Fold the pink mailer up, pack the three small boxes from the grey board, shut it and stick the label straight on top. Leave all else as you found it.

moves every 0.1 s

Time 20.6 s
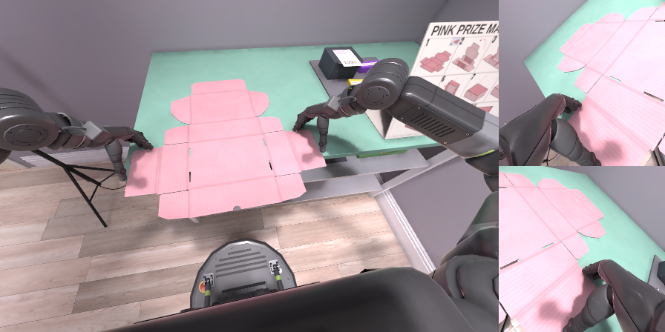C560 R555600333501598478451520585096t515488623i521606624m504606625r487607622l472604602e630558278 L430600309506598479484481403096t515512623i521394624m504395625r487393622l472396602e372554234 E490550

R500488498e498493499 L500488499m500503501e502497500
R500478498e497489497 L500479499m500501500e504491499
R500474499501500500500m500502500e496486497 L500474499m500497499e505486498
R501470500e495483497 L500470499501500500500e505484498
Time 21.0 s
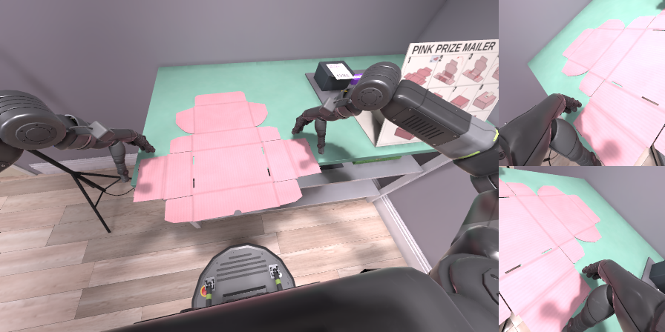C557 R554600337501598478450519585096t515488623i521606624m504605625r487607622l472604602e628563282 L429600313507598479484480403096t515512623i521394624m504395626r487393622l472396602e372560239 E490550

R500471499e495483498 L501471500e505484499
R500475500e496483498 L501475500m500499500e505484499
R500477500e496483498 L500477500e504483499
R500479500e497483498 L500480499e504484498
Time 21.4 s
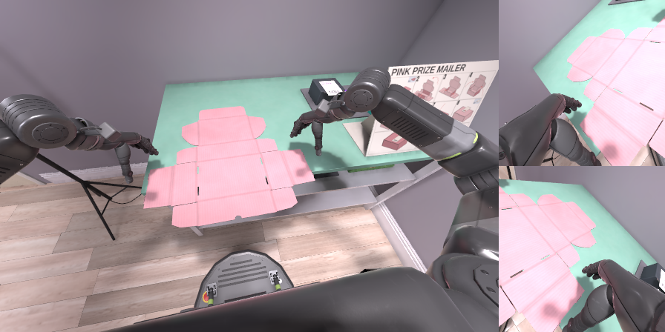C555 R552601343501598478450519585096t515488623i521606624m504606625r487607622l472604602e626567287 L428601319507598480484481403096t515512623i521394624m504394625r487393622l472396602e373564243 E490550

R500480499e497484498 L500480499e504485499
R500481499e496485498 L500481499499500500500e504486499
R500480499e496485498 L500480500e504485499
R500480500e496484498 L500479500e504485499
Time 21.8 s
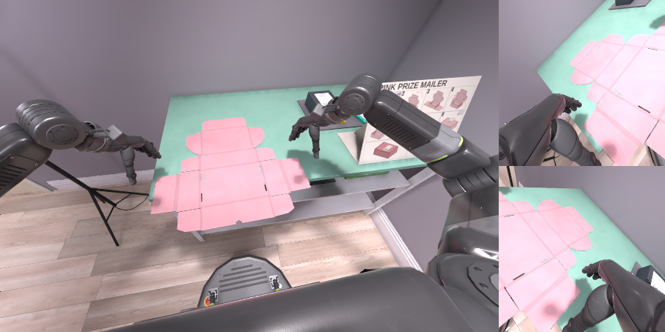C553 R552603347501598478450520585096t515488623i521606624m504606625r487607622l472604602e623570290 L427603323507597479484480403096t515512623i521394624m504394625r487393622l472396602e374568247 E490550

R500480500499500500500e496485499 L500480499e504486499
R500482499e496487499 L500483499e504488499
R500487499e496490497 L500487500e504491498
Re497496497 Le504497499
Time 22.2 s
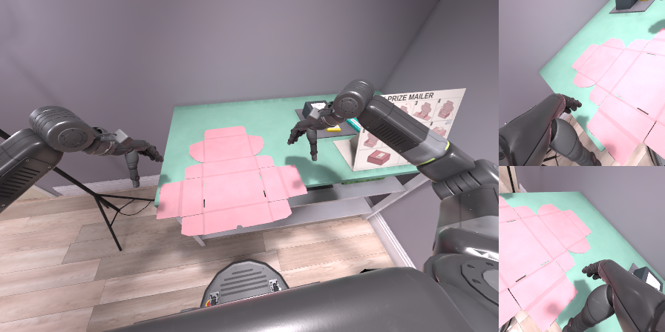C551 R551605351501597477450520584096t515488623i521606624m504606625r487607622l472604602e621574293 L426606326507597479485480403096t515512623i521394624m504394625r487393622l472396602e376572250 E490550

hold
hold
L500498499500500500500
hold
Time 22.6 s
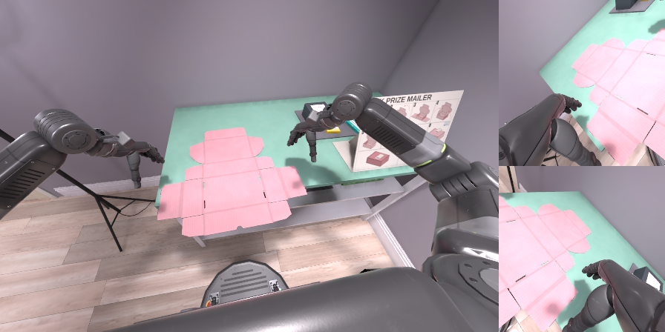C551 R551606351501597477450520584096t515488623i521606624m504606625r487607622l472604602e621574292 L426606326507597478484480403096t515512623i521394624m504394625r487393622l472396602e376572250 E490550

hold
R487507489505499502500t500501500r500497500l500498501 L514506505502500500500t500499500i500501500r500502500l500501501
R474516479510498504500t500507502i500497501m500498500r500494500l500496502 L529514510504500500500t500493502i500503501m500502500r500504500l500503502
R468521474512498505500t500502501i500498501r500498500l500499500 L538518512504500500500t500498501i500501501r500502500l500501501
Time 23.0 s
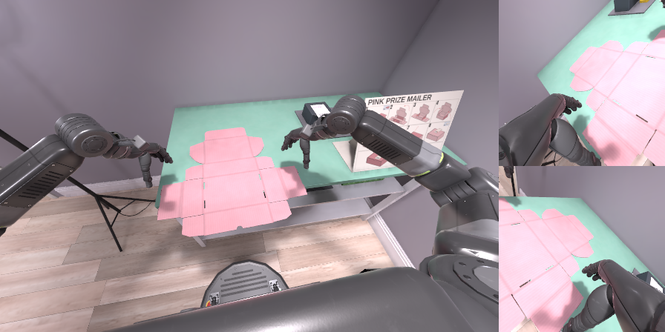C551 R544611346498599486448511585096t515491624i521604625m504605625r488602622l472601604e622576290 L434610329507598481484483403096t515509624i521396625m504395625r488396622l472398603e378575253 E490550

R468520474513499506500t500505501i500496501m500495500r500495500l500499501 L537518512505500500500t500494501i500504501m500501500r500504500l500503502
R468520474512499506500t500504500i500495500m500495500 L536518512505500500500t500489502i500507502m500502500
R467521474512498506500i500497500m500495500r500495500l500497502 L536518512505500500500t500495500i500503500m500505500r500505500l500503502
R468520475512498505500t500503500i500501499m500495500r500496500 L536518512505500501500i500498499
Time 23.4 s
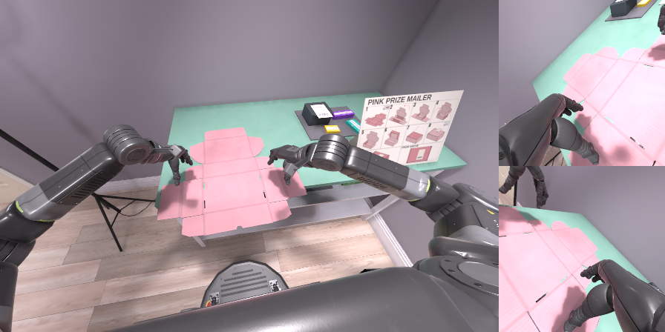C551 R530620336490599504446491584087t515495624i521595627m504599625r488598622l472600605e621584285 L449618335506599488484489402085t515502625i521405627m504399625r488400622l472401605e386583262 E490550

R468520474513498505500t500504500i500501498m500495500r500495500l500497502 L536518512504500501500m500505500r500504500l500503502
R470520469513498506500t500506500i500497498m500495500r500495500l500496502 L536518512504500500500i500496498m500505500r500503500
R472520464513498506500t500496499m500495500r500495500 L536518512505500500500t500500499i500499498m500505500r500504500l500503501
R478517458513499506500t500492499i500499499m500495500l501497501 L536518512505500500500t500498500i500499499m500501500r500502500l500501500
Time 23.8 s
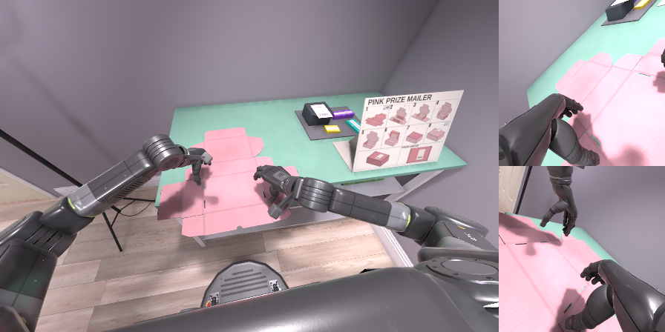C551 R519628325482597519446474580079t515500625i521592626m504594625r488592622l472596606e617597278 L462626340506600493484494401084t515503624i521404627m504404625r488404622l472404607e396590269 E490550

R483514454513500506500t500492499i500496500m500495500r500497500l501496502 L534519511505500500500t500490501i500499499m500502500r500502500l500501500
R488512451512500505500t500511501m500499500l500496502 L528520509504500500500t500498500i500497499m500502500r500502500l500501501
R491512452511500505500t500502500i500498500m500498500r500498500l500496502 L521523507503500500500t500499500i500502499m500504500
R494517462509499504500t500505500i500498500m500498500e504508460 L512526504e511510500
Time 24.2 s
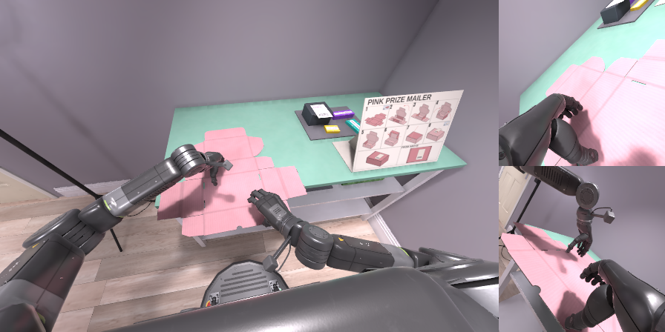C551 R512634303473589536449455573076t515498625i521589625m504590625r488589622l472591609e616608259 L475636345505600498484499401078t515499625i521405625m504407625r488407622l472406607e405597274 E490550

R497524474507497503500t500505499 L504526501i500504500e505508497
R500529489504496502500t500504501i500497500 L500520500t500493500m500502500
R501529502502496501500t500515501i500490500m500495500 L499515500t500484500i500507501m500504500
R499518518t500501499i500501500m499500500 L499512500t500499500i500501500m500500501
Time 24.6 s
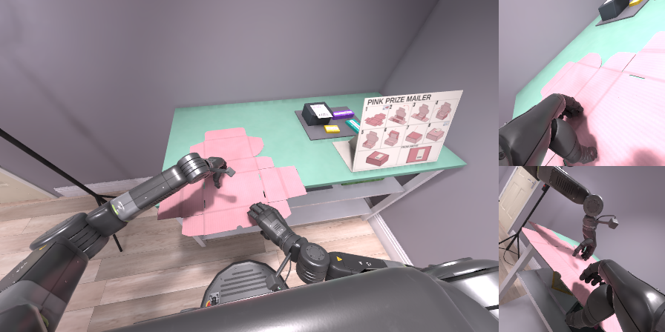C551 R512644300469587540447450568067t515505626i521585625m504587625r488589622l472590609e618608251 L476643346506600500484501401070t515494625i521408626m504410625r488407622l472406608e407599273 E490550

R496507526500499500500t500497499i500503500m500501500 L499515499t500504500m500498501
R496500521t500496499 L499516499t500505500
Rm500501500 Lt501505500m501496501
hold
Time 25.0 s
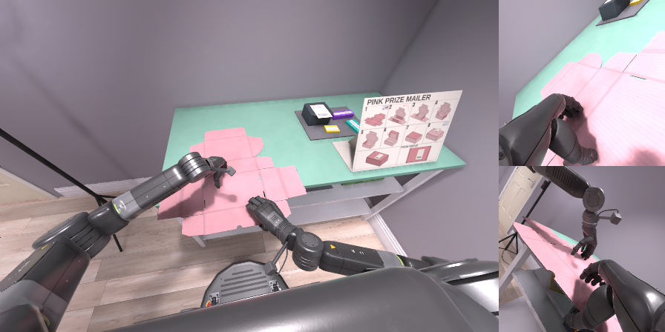C551 R511646307469586540446450568068t515505625i521588625m504588625r488589622l472590609e616609256 L476643347506600500485501401072t514497625i521408626m503412624r488407622l472406608e408600274 E490550

Lm501493502
L498516496499500500500t501504500m501492502
Lt501505499m501491502
hold
R500501503 Lm501490502
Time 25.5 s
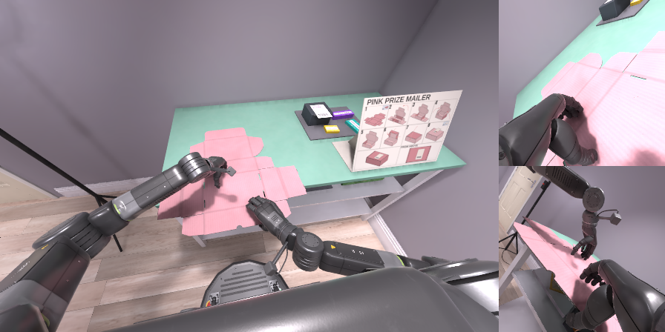C551 R511646307469586540446450568068t515505625i521588625m504588625r488589622l472590609e616609256 L476643347505600500485501401072t514497624i521408626m504412625r488407622l472406608e408600274 E490550

R500501504 Lm501489502
Lt502505500m502488502
Lm502487502
Lt502506500m502486501
hold
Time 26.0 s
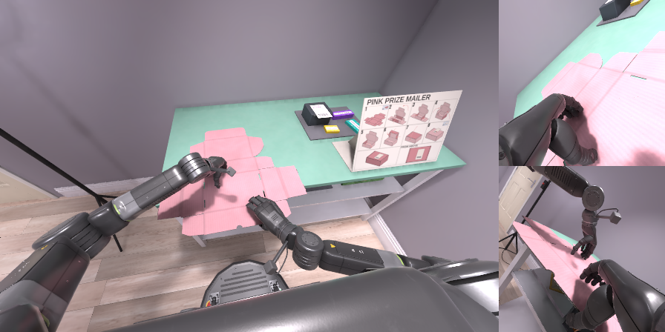C551 R511646308469586540446450568068t515505625i521588625m504588625r488589622l472590609e616609256 L476643347505600501485502401073t515497624i521408626m504411625r488407622l472406608e408600274 E490550

Rt499501499 Lm501486501
Re496506484 Lt502507500
R499500501e491512468 Lm500489501
Re488514461 L498516496
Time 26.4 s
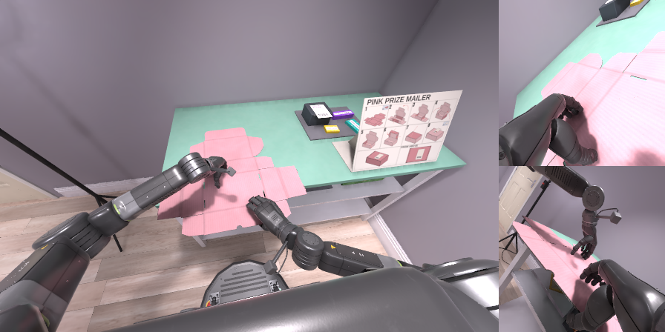C551 R511646308469586539446450568067t515506624i521588625m504588625r488589622l472590609e615611250 L476643347505600501485502401075t514498625i521408626m505406625r488407622l472406608e407600274 E490550

Re486513463 Lm500491501
Re483512464 Lt501499500i500501500m499500500
Rt500500501e481511465 Lt501493500i500504500m499503500
Re480510467 Lt501487500i500507500m500506500
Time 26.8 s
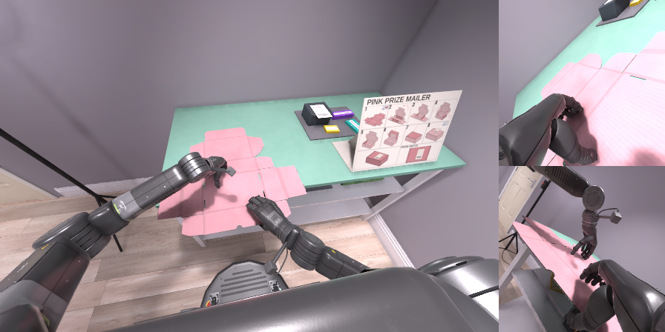C551 R511646308469586539446450568067t515506624i521588625m504588625r488589622l472590609e608616235 L476643347505600500484501401075t514497625i521409626m504405625r488407622l472406608e408600274 E490550

Re478509468 Lt502488500
Re477507470 Lt502491501i500501501
Re476506472 Lt501494500i500498500m500506501
Re483504481 Lt501497501i500497500
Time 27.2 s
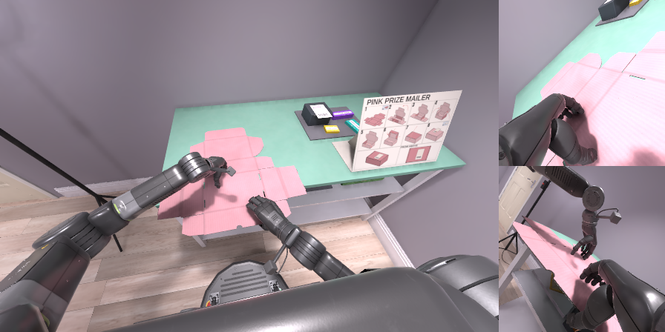C551 R511646308469586540446450568067t515505625i521588625m504588625r488589622l472590609e599619223 L476643347505600500484501401073t514497624i521414626m504404624r488407622l472406608e408600274 E490550

Li500496500m500505501
Lt501498501i500497500
Lt501499500m500504501
Rt501500499 Lt501496500i500501500m500505501
Lt501492500i500503500
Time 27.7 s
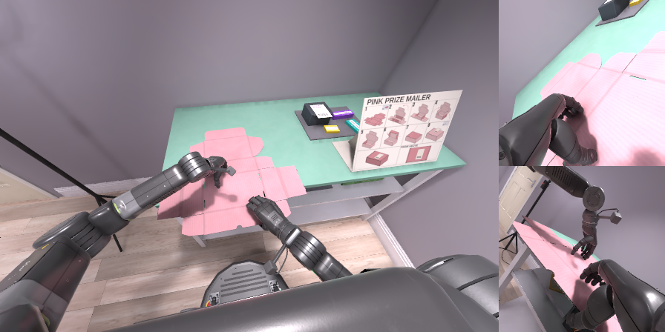C551 R511646308469586540446450568067t515506625i521588625m504588625r488589622l472590609e597620221 L476643347505600500484501401075t514498624i521410626m504405624r488407622l472406608e408600274 E490550

R498493502500498500500 Li500502500
R497481502499496500500 Lt501495501
R496473504498492499500t499500501 Lt501497501i500498500m500505501
R494470507497488498500 Lt501498501
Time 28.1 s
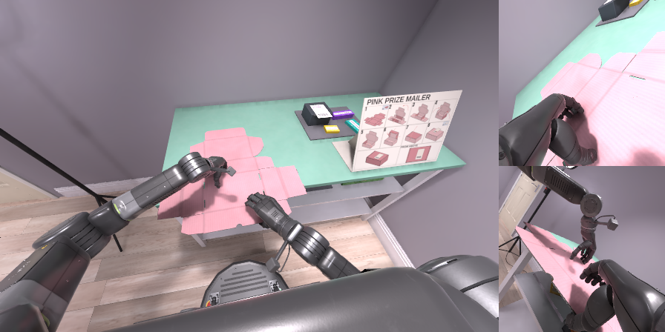C551 R510640308467587537442451565070t516503624i521588625m504588625r488589622l472590609e601619228 L476643347505600500484501401074t514497624i521412626m504404624r488407622l472406608e408600274 E490550

R493471511496485496500t498503501 Li500498500m500504501
R492472515495484494500t498506501 Lt501499500
R492475520494487493500t498508500 Lt501495500i500501500m500504501
R492480525494492492500t498508500 Lt501493501i500502500m500505501
